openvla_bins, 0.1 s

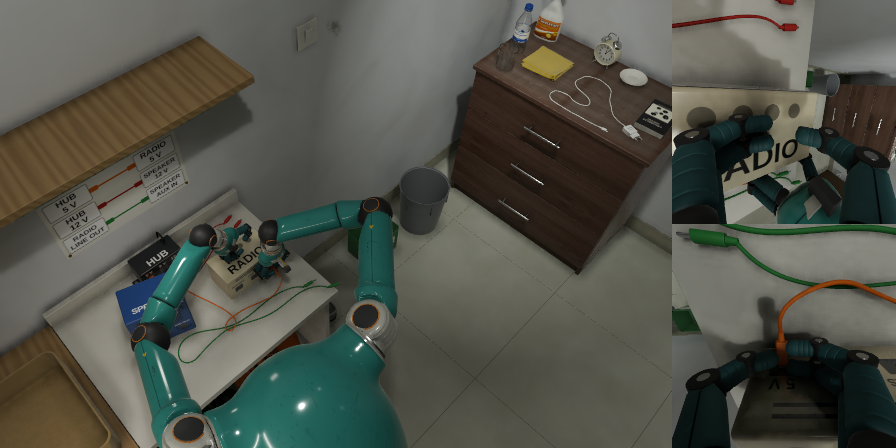R -199 143 1800, -8 51 86, -72 57 -40, 6, tips 0 -14 130, 12 10 130, -12 10 130. L -285 62 1757, 30 11 95, 58 -81 -9, 21, tips 0 20 129, 12 -19 130, -12 -17 131. Base. Camera 1553, 0 -61 -80

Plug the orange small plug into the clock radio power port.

130 130 127 128 128 128 0 128 128 128 128 128 128 128 128 128 128 128 128 128 128 128 52 128 128 128 128 128 128 128 128 128 128 128 128
